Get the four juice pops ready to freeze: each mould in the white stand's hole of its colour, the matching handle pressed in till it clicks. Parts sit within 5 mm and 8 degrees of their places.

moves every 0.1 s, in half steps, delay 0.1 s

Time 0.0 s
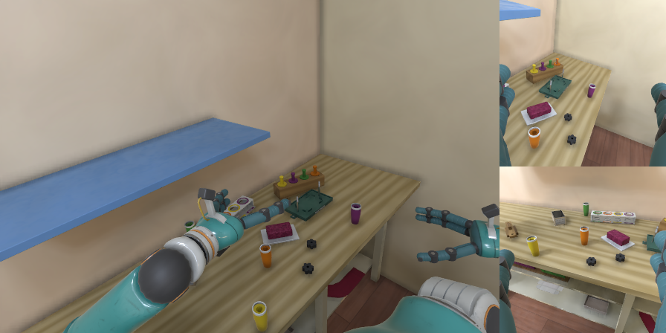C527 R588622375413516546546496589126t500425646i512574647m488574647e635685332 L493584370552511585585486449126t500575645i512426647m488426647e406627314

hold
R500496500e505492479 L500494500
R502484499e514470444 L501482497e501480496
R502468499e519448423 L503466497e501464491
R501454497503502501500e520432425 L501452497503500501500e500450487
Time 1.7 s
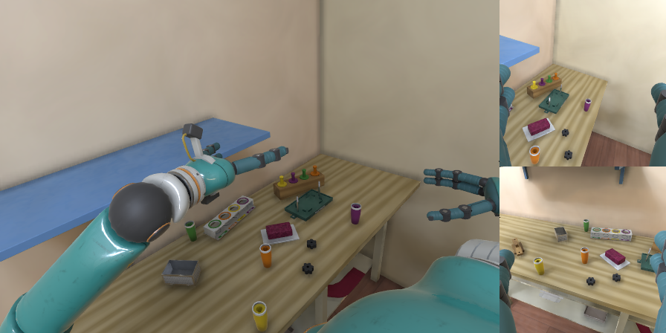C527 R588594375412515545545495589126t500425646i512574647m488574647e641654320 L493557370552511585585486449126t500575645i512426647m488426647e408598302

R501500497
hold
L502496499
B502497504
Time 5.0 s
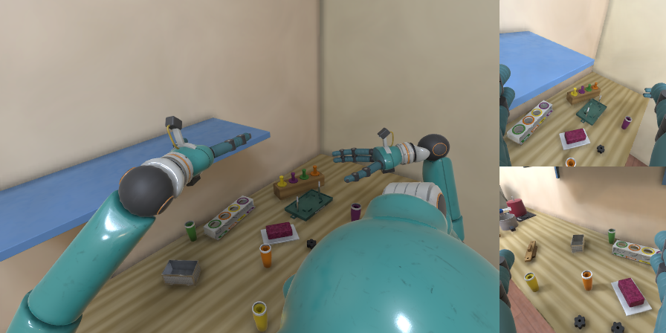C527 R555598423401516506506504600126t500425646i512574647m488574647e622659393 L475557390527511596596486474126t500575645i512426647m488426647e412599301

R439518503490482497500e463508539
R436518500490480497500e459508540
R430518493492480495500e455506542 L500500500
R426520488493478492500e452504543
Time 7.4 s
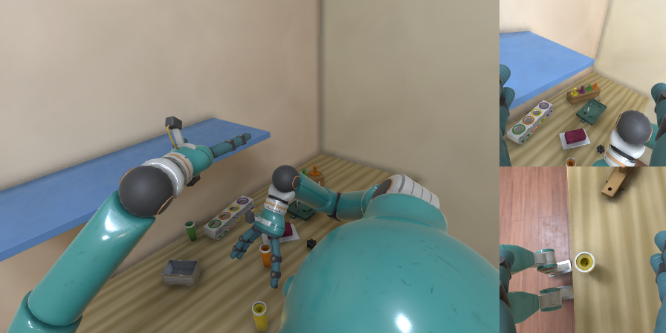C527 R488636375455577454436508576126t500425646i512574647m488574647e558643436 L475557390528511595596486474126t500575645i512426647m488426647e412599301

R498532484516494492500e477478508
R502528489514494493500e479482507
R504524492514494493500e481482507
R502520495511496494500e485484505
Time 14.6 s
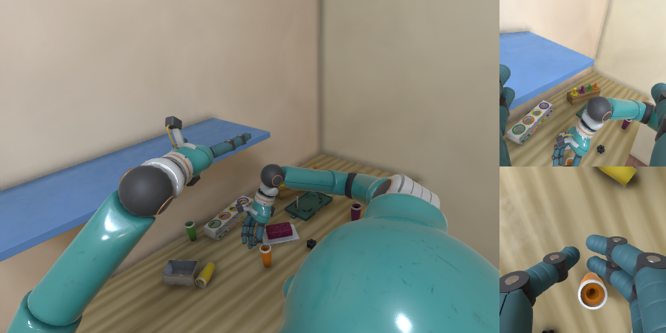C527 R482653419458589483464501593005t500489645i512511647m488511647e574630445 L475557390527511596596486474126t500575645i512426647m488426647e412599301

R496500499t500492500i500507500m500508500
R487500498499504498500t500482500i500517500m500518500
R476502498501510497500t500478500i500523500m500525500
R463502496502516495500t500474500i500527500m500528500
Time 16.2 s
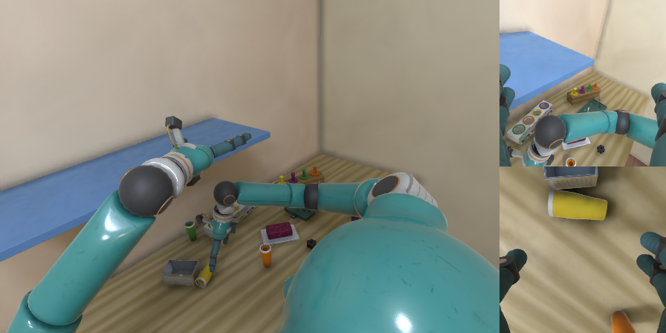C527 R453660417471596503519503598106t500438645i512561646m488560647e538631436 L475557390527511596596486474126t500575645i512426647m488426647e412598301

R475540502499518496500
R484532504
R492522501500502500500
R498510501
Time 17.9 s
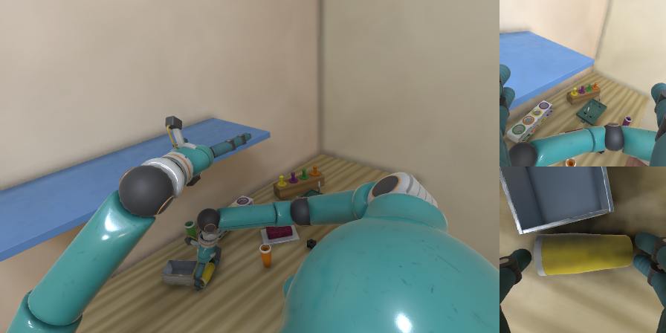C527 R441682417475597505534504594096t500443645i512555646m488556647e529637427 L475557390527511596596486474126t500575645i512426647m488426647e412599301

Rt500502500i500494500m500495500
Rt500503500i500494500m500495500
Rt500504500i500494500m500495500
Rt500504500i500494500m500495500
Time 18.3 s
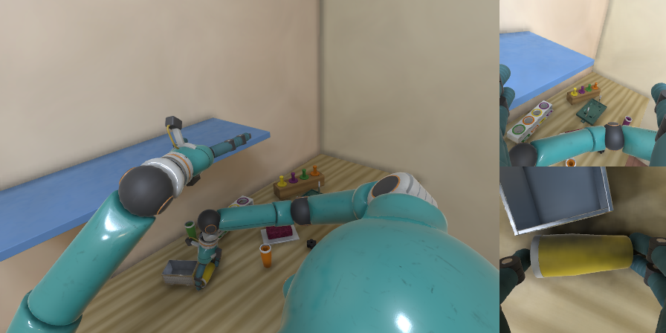C527 R441682417475597505534504594088t500445645i512549646m488551647e529637427 L475557390527511596596486474126t500575645i512426647m488426647e412598301

Rt500504500i500494500m500495500
Rt500504500i500495500m500495500
Rt500504500i500495500m500495500
Rt500499500i500500501m500495500
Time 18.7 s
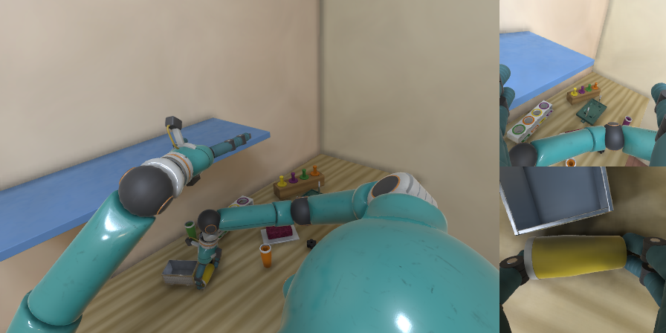C527 R441682417475597505534504594078t500449645i512543646m488546646e529637427 L475557390527511596596486474126t500575645i512426647m488426647e412599301

Rm500495500
Rt500504500i500498500m500499500
R502500499t500509500i500494499m500497500
R508496499500496500500t500513500i500492499m500495500
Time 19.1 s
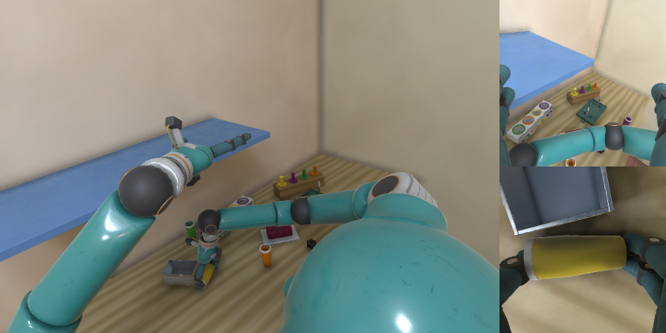C527 R441682417475597505534504594078t500448645i512543647m488543647e529637427 L475557390527511596596486474126t500575645i512426647m488426647e412599301

R516492498500490500500t500510500i500492499m500493499
R523492500500480500500t500509500i500490499m500491499
R530494500500472500500t500507500
R532496499498468501500
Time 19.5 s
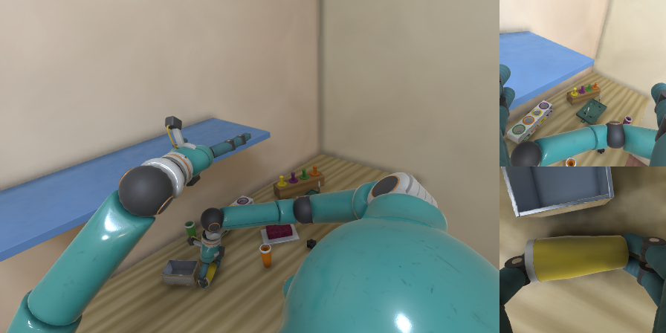C527 R443681417474597504529503596073t500453645i512543647m488543646e532637429 L475557390528511596596486474126t500575645i512426647m488426647e412599301

R530498500498466501500
R529500498498468501500
R526500497500474500500
R521506499500480500500
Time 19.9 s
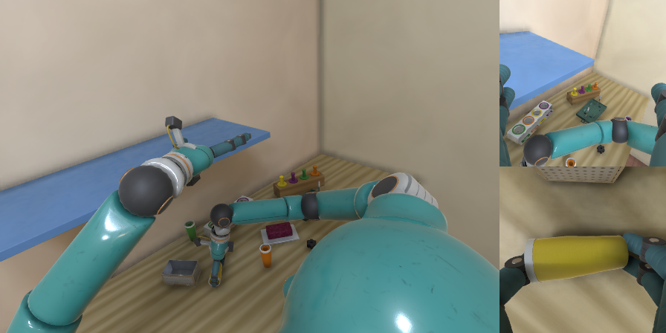C527 R450681417474596497503504600073t500453645i512543647m488543646e538637433 L475557390528511595596486474126t500575645i512426647m488426647e412599301

R513512500499488498500
hold
R500502500
R500500500
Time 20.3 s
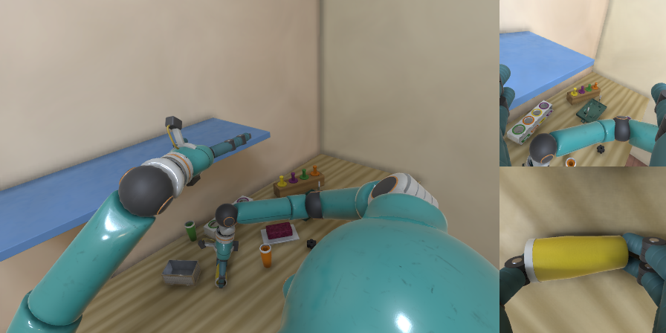C527 R454682417475597495493503600073t500453645i512543647m488543646e541637434 L475557390527511596596486474126t500575645i512426647m488426647e412599301

hold
Rt500506501i500493500m500494500
Rt500502500i500498500m500498500
Rt500499500i500501500m500501500
Rt500498500i500502500m500502500
Rt500497500i500503500m500503500
Rt500496500i500504500m500504500
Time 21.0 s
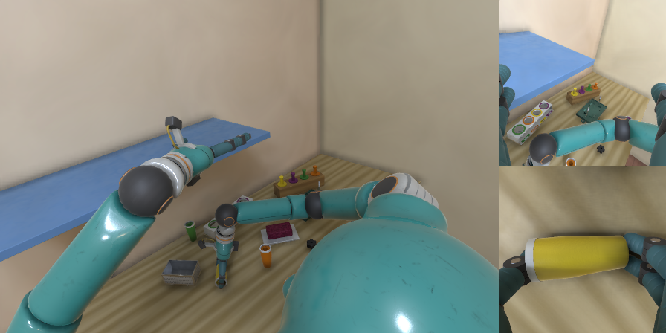C527 R454682417475597495493503600077t500451645i512545647m488545646e541637434 L475557390527511596596486474126t500575645i512426647m488426647e412599301

Rt500488500i500513500m500513500
Rt500488500i500513500m500513500
Rt500493500m500511500
Rm500506499
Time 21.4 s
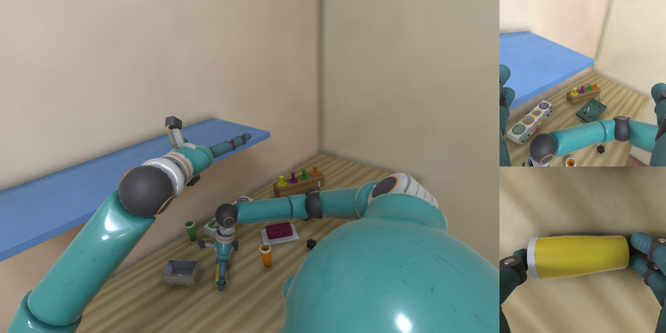C527 R454682417475597495493503600097t500441645i512555647m488555647e541637434 L475557390527511596596486474126t500575645i512426647m488426647e412599301

Rm500502500
Rm500499500
Rm500499500
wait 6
R500498500
R500494500
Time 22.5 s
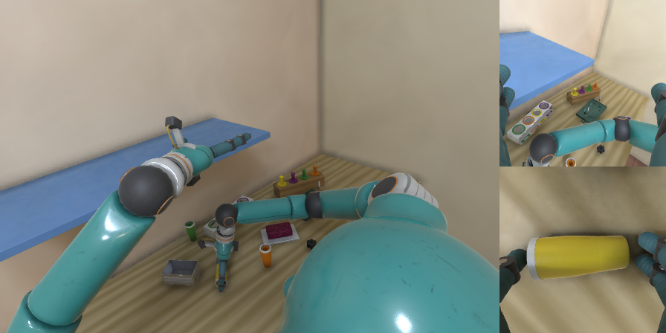C527 R454682417475597495493503600102t500440645i512559647m488559646e541637434 L475557390527511596596486474126t500575645i512426647m488426647e412599301

R500484500
R500474500500498500500
R498468501499490498500
R498466501500482494500t500504500i500496500m500495500
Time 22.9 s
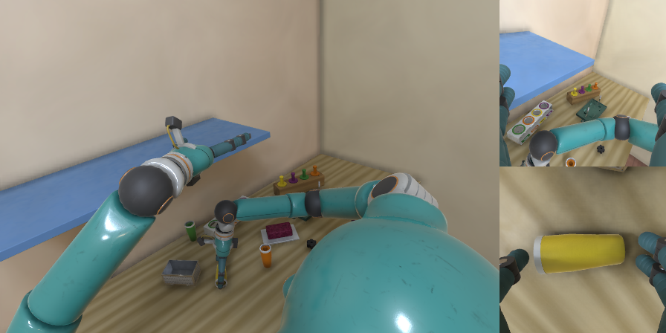C527 R454678417475597495492503600102t500440645i512559647m488559646e541636435 L475557390527511596596486474126t500575645i512426647m488426647e412599301

R497470499502474489500t500512500i500489500m500487500
R497480499502468487500i500488500
R499484498503466486500t500509500i500488500m500487500
R499486498504464488500t500505500i500488500m500488500
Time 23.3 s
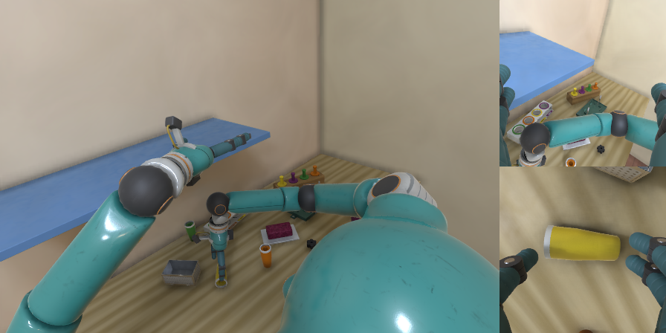C527 R453673416484598492472503596081t500450645i512549647m488548646e536631436 L475557390527511596596486474126t500575645i512426647m488426647e412598301

R499486496504464488500t500504500i500488500m500488500
R499488496506464487500t500505500i500489500m500495500e469470496
R498486494509466488500t500508500i500495500m500495500
R498488494509466488500t500509500i500496500m500496500
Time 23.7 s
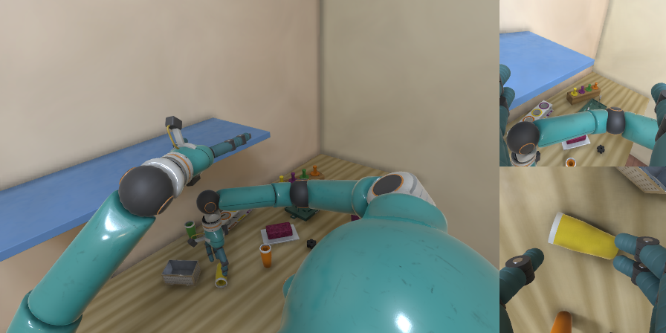C527 R454670416495600495448502585064t500455645i512536647m488537646e529625435 L475557390527511596596486474126t500575645i512426647m488426647e412599301

R498490494509466488500t500501500m500498500
R498490494509464490500t500503500i500495499m500495500
R499490492509464490500t500501500i500499500m500500501
R499490492509466490500t500505500i500498500m500498500e479468495
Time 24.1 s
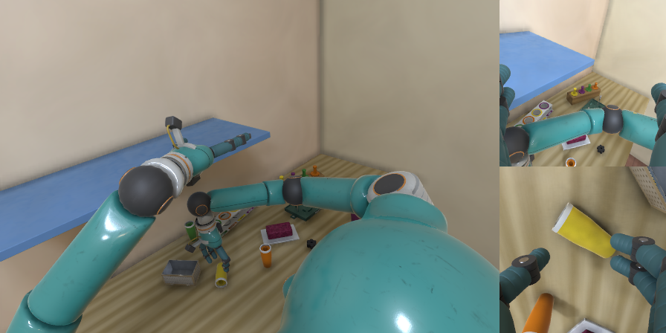C527 R453668414504600502428502569055t500460645i512532646m488533647e524620433 L475557390527511596596486474126t500575645i512426647m488426647e412599301

R499490492510466492500t500503500i500501500m500501500e480460499
R499490492511464494500i500499500m500498500e482468498
R500494489512464493500t500502500i500501500m500501500
R502494487512466493500
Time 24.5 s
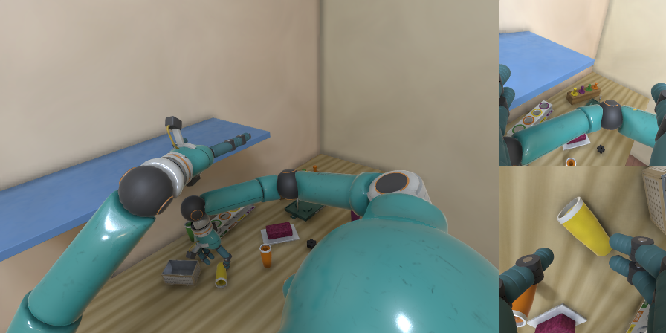C527 R454666413508599512412501548052t500464645i512532647m488533647e519614432 L475557390527511596596486474126t500575645i512426647m488426647e412599301

R500492487513466495500m500501500e486470497
R500494487511464496500e489464500
R502496487512464498500
R501498485514466497500
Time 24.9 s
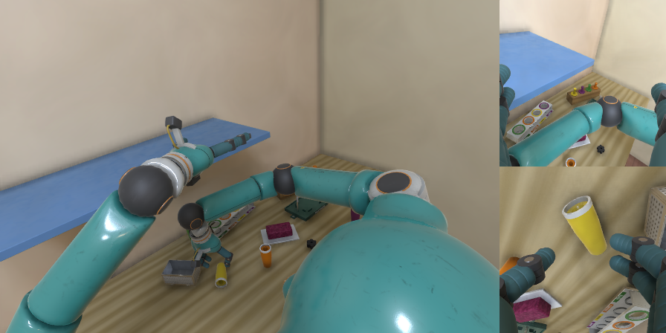C527 R454664410507597524403501524051t500465645i512533647m488533647e516608431 L475557390527511596596486474126t500575645i512426647m488426647e412598301

R501498485515466499500
R501496485513466500500
R503498484511468500500
R503498484511472500500
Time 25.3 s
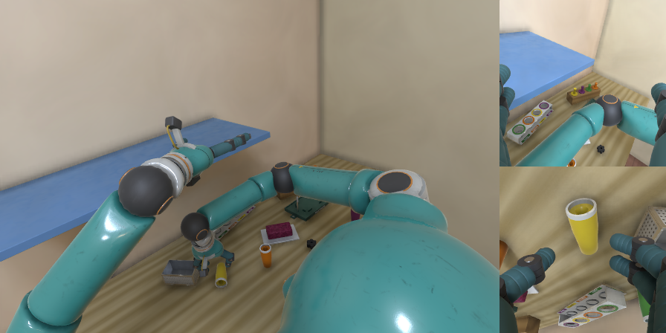C527 R454664407500594535400500499051t500465645i512533647m488533647e515607430 L475557390528511596596486474126t500575645i512426647m488426647e412599301

R501500491506484500500
hold
hold
R500500500500500500500
R500504500
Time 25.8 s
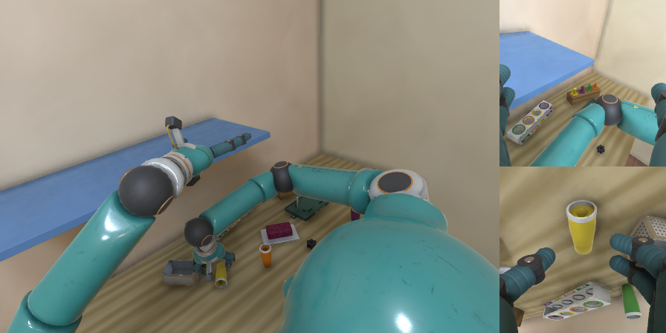C527 R454664405496592538401500489051t500465645i512533647m488533647e515606430 L475557390527511596596486474126t500575645i512426647m488426647e412598301

R501516502
R502530506
R503548509
R502558510
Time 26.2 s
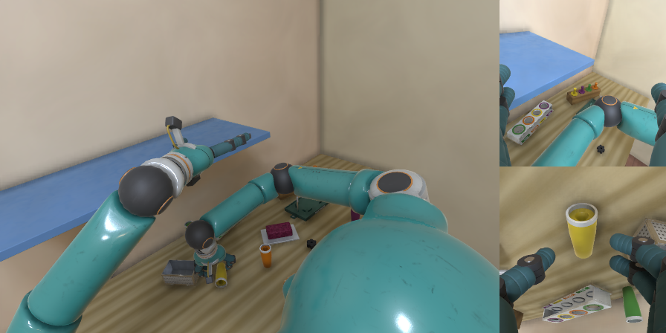C527 R454667406496592538401501488051t500465645i512533647m488533647e515608430 L475557390527511596596486474126t500575645i512426647m488426647e412598301

R500556511
R499546509t500504500i500496500m500496500e504516499
R500534506t500505500i500495500m500495500
R499524504t500505500m500495500
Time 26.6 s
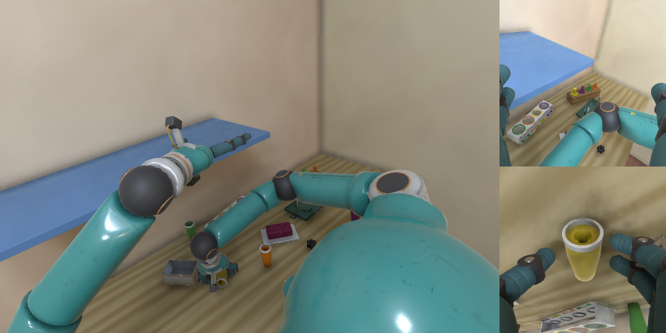C527 R454679408496592538401501489050t500466645i512532647m488533647e516613429 L475557390527511596596486474126t500575645i512426647m488426647e412598301

R501514502t500505500i500495500m500495500
Rt500505500i500495500m500495500
Rt500505500i500495500m500495500
Rt500505500i500495500m500495500
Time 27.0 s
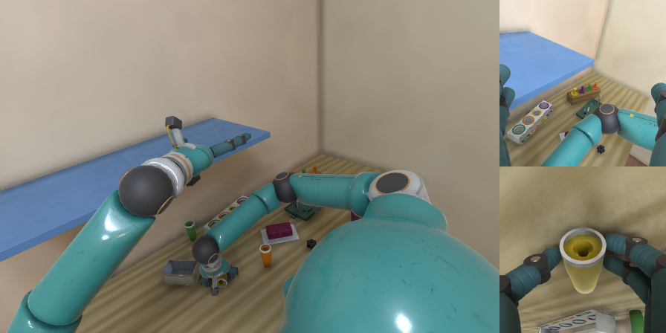C527 R454682409496592538401500489038t500472645i512526647m488527647e516615429 L475557390527511596596486474126t500575645i512426647m488426647e412598301

Rt500499500i500499500m500498500
Rt500505499i500496499m500496499
Rt500511497i500492498m500492498
Rt500516495i500490497m500489497
Ri500490497
Rt500515495i500488496m500488496
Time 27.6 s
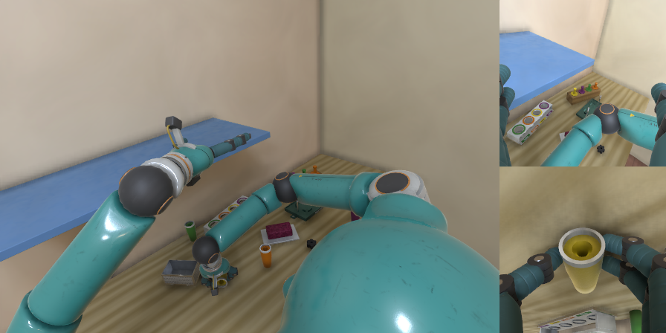C527 R454682409496592538401500489032t500475645i512524647m488524647e516615429 L475557390527511596596486474126t500575645i512426647m488426647e412599301

R500498500i500488497
R500484500
R498468501500502500500m500488497
R499450503496508501500
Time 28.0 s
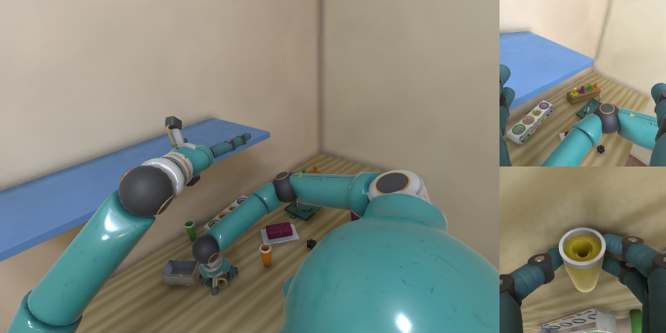C527 R454681409496592538401501489032t500475645i512524646m488524647e516614429 L475557390527511596596486474126t500575645i512426647m488426647e412599301

R503436503491514499500
R511430507485522499500
R519434510481528500500
R530442517479532501500
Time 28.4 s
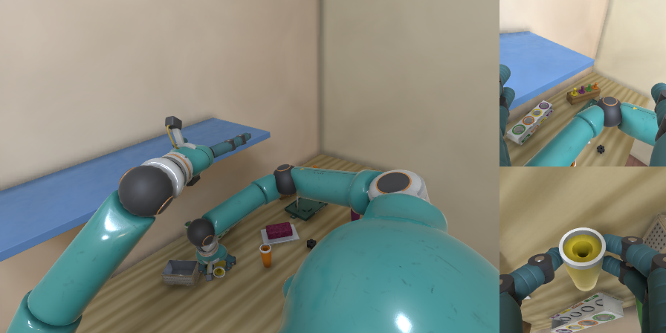C527 R455668409500595532400500498032t500475645i512524647m488524647e518609432 L475557390528511596596486474126t500575645i512426647m488426647e412598301

R537454521479532501500
R542466523480530503500e551488537
R545474524479530506500
R546482528479532506500
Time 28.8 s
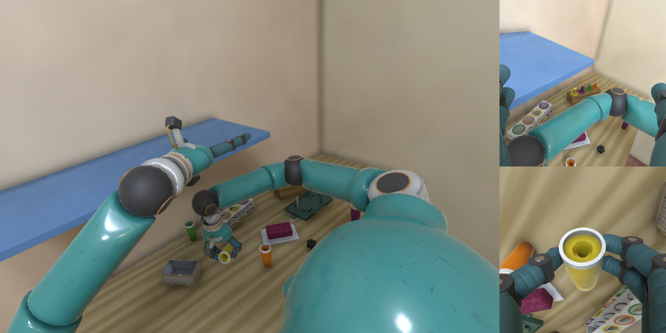C527 R463658413504599517402500521032t500475645i512524647m488524647e526606439 L475557390528511595596486474126t500575645i512426647m488426647e412599301

R545488531481532507500
R539494533482532509500
R538496535482532509500
R535498538482530509500
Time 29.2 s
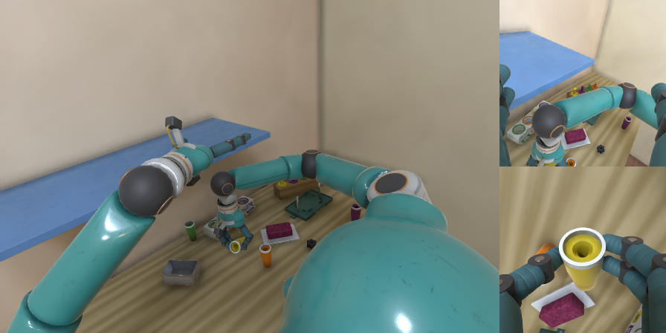C527 R472655419500600501410499543032t500475645i512524647m488524647e541606447 L475557390528511595596486474126t500575645i512426647m488426647e412599301

R531500540483530511500
R528502541483532512500
R524500544484532514500
R518500544486530514500
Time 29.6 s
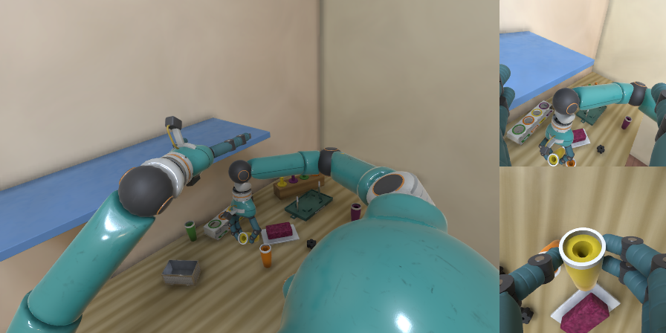C527 R479655428491599489422500563032t500475645i512524647m488524647e557608451 L475557390528511595596486474126t500575645i512426647m488426647e412599301

R512502547486532516500
R506502547487532517500
R502500546487530517500
R498500547489530517500
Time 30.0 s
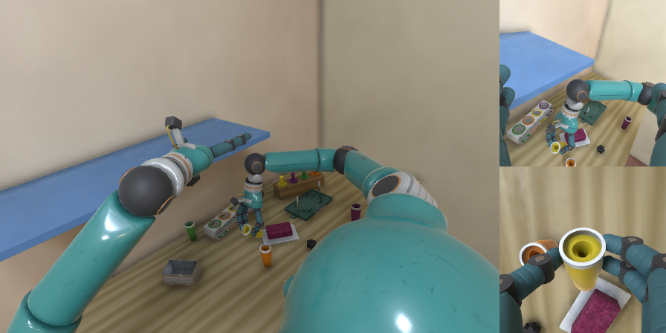C527 R481655437476595481439500579032t500475645i512524647m488524647e570609451 L475557390528511595596486474126t500575645i512426647m488426647e412599301

R495502546492532518500
R490502544492532520500
R488502543492530520500e531502497
R486502543494530519500
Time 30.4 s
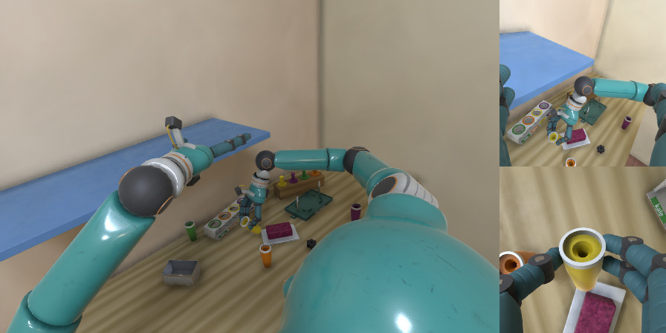C527 R479655447459589481458500591032t500475645i512524647m488524647e578610451 L475557390528511595596486474126t500575645i512426647m488426647e412599301

R486504543494532519500
R485500541497532520500
R483502540497530522500
R481502541499530522500
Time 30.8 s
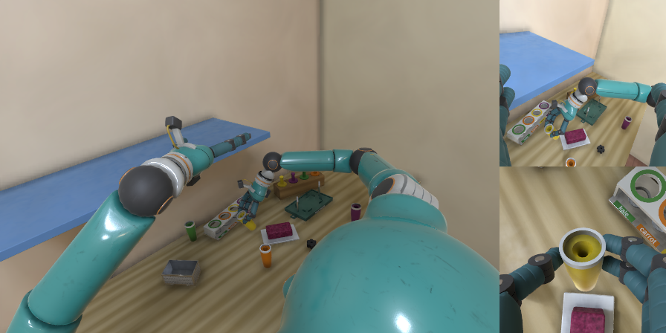C527 R476655456443581488480500598032t500475645i512524647m488524647e583612450 L475557390528511596596486474126t500575645i512426647m488426647e412599301

R479504542501530521500
R478502544501532521500
R478504546501532521500
R478502546503532520500
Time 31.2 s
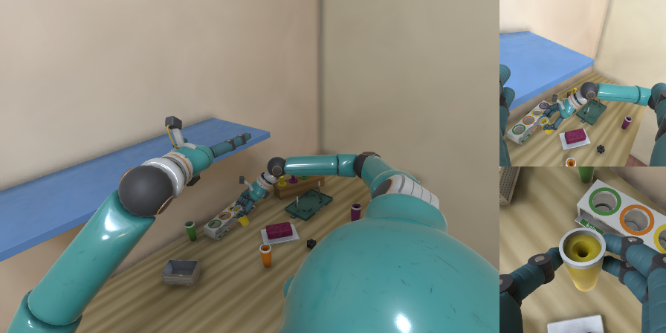C527 R470655466429571502503500600032t500475645i512524647m488524647e585615449 L475557390527511596596486474126t500575645i512426647m488426647e412599301

R478504546505532519500
R479502548507530521500
R479504554507530521500
R483504559509530520500
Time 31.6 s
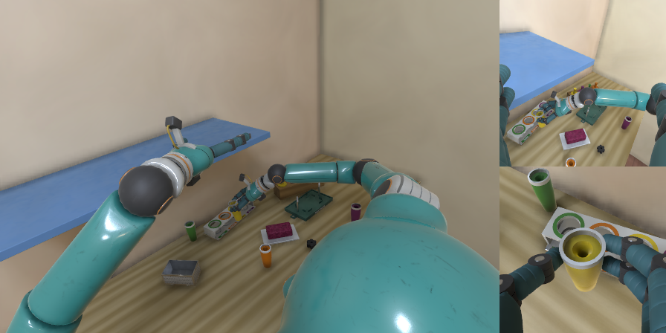C527 R465655476422559521526500597032t500475645i512524647m488524647e584621447 L475557390527511596596486474126t500575645i512426647m488426647e412599301

R486504560509530518500
R492502554507524514500
R498502541506518511500
R502500523504510505500
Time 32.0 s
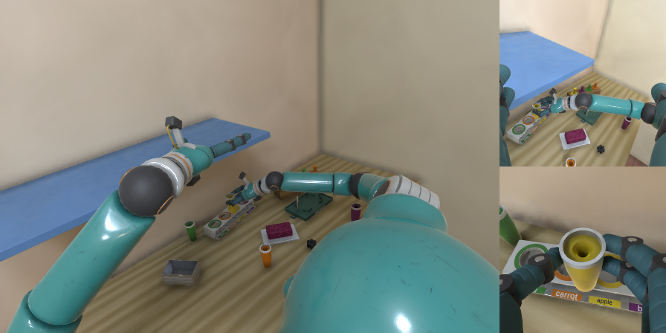C527 R462655489421547539545500589032t500475645i512524647m488524647e580631444 L475557390527511596596486474126t500575645i512426647m488426647e412599301

R501500508
hold
hold
hold
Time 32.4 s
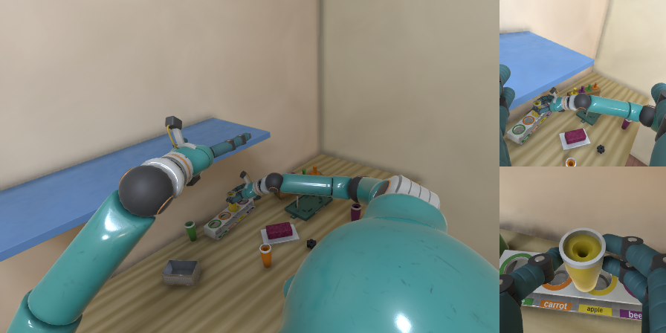C527 R462655493422544544549500587032t500475645i512524647m488524647e580633443 L475557390527511596596486474126t500575645i512426647m488426647e412599301

hold
R499502515499500498500
R498506529497500497500
R498520530497500497500
R499534522497500497500
R500538511e490502497
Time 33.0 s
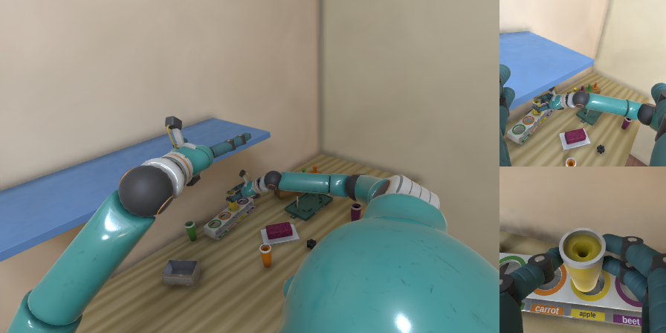C527 R462657497422546543549500587032t500475645i512524647m488524647e577631444 L475557390527511596596486474126t500575645i512426647m488426647e412599301

R501532504e494506496
R502526499e496510495
R501526497e498512494
R500518500e497508497
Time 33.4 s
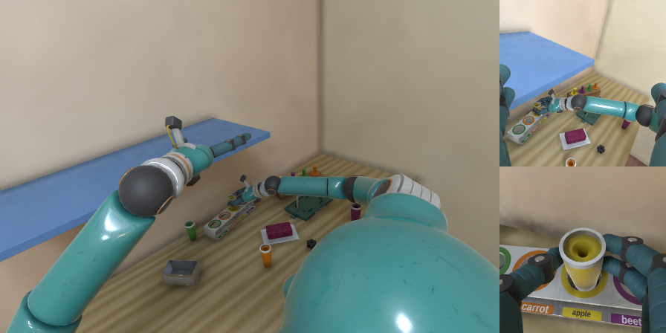C527 R462665499423547542548501587032t500475645i512524647m488524647e576633443 L475557390527511596596486474126t500575645i512426647m488426647e412599301

R500516500
hold
hold
hold
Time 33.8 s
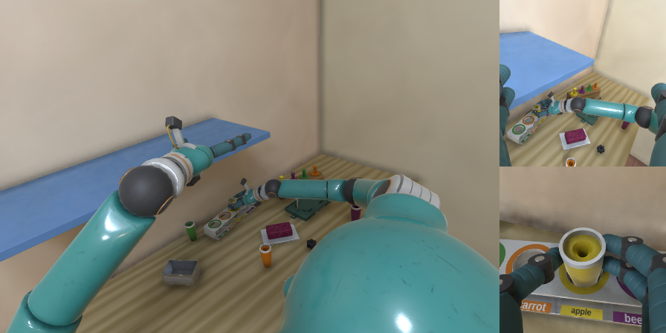C527 R461667499423547543549501587032t500475645i512524647m488524647e575634443 L475557390528511595596486474126t500575645i512426647m488426647e412598301

Rt500511497i500491498m500491498
R500500500t500504499i500497499m500497499
Rt500499500i500501500m500501500
R500498500t500498500i500502500m500502500
Rt500497500i500503500m500503500
R500494500t500496500i500504500m500504500
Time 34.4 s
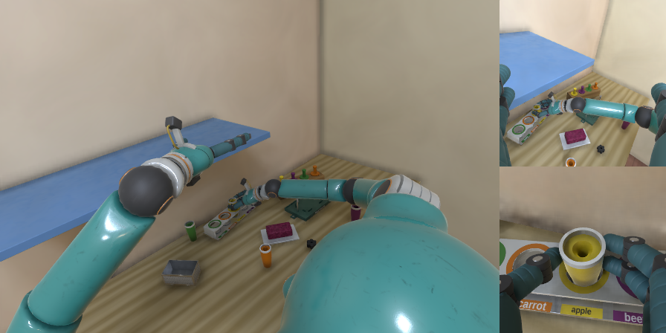C527 R462667499423547542549501587036t500473645i512526647m488526647e575634443 L475557390527511596596486474126t500575645i512426647m488426647e412599301

R500482500i500503500
R501466502t500498500
R504448501500502500500i500501500
R514436497500504500500
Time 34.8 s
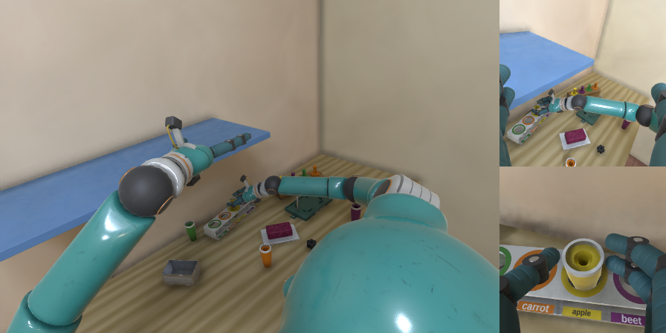C527 R462662499423547543549501587042t500470645i512529647m488530647e576633444 L475557390527511596596486474126t500575645i512426647m488426647e412599301

R540442492500506500500
R569456486500510500500e570478498
R590474478500512500500e588482490
R598488477500514500500
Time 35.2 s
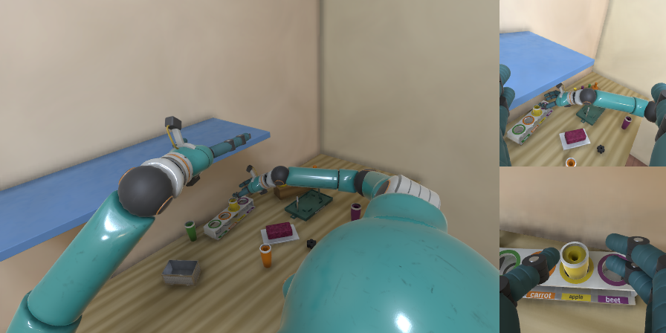C527 R473651496425547547554501584043t500470645i512529647m488530647e585628444 L475557390528511595596486474126t500575645i512426647m488426647e412599301

R600498477500514500500
R601496479500514500500
R596498478500512500500
R589500481500510500500e577478466
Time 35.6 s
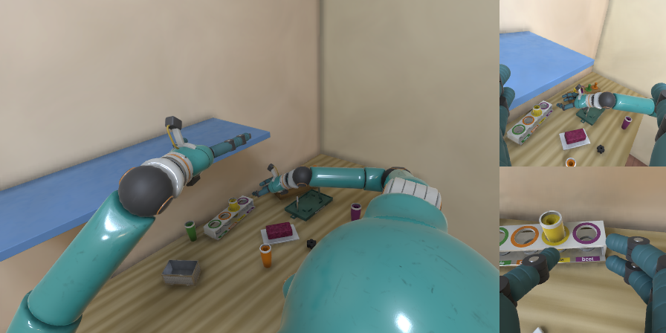C527 R494650492431547555562501578043t500470645i512529647m488530647e605626439 L475557390528511595596486474126t500575645i512426647m488426647e412599301

R567500484500508500500e558478473
R543500491
R522500496500502500500
hold
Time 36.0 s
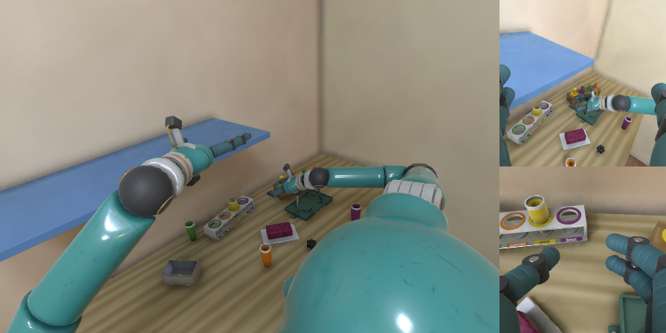C527 R508651489433547558566501575043t500470645i512529647m488530647e618621433 L475557390528511596596486474126t500575645i512426647m488426647e412598301

hold
hold
B500500499
B500496492
B499489478
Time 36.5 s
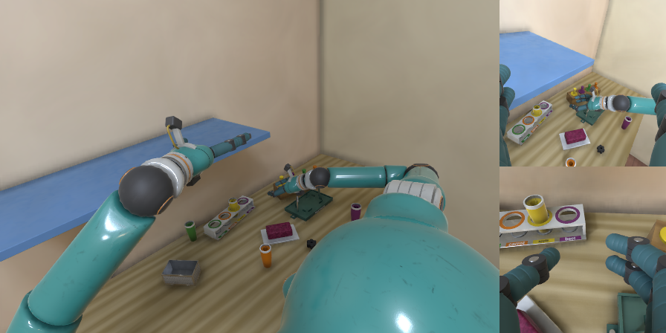C527 R508650489433547558566501575043t500470645i512529647m488530647e619621433 L475557390528511595596486474126t500575645i512426647m488426647e412598301

B497482462
B496475447
R504502501 B496470437
B496468433
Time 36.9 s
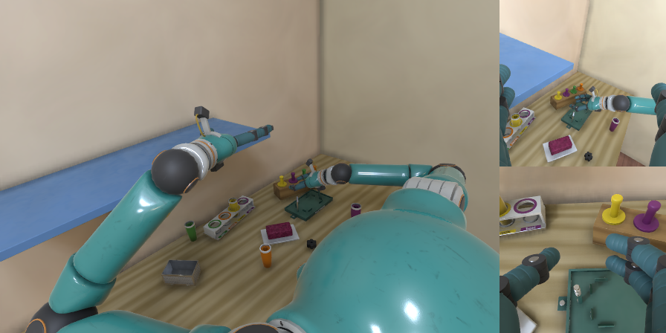C527 R536650497441547566575501566043t500470645i512529647m488530647e635621429 L491557403540511591591486462126t500575645i512426647m488426647e417599319

B495468432
B495469435
B496473442
B497478453
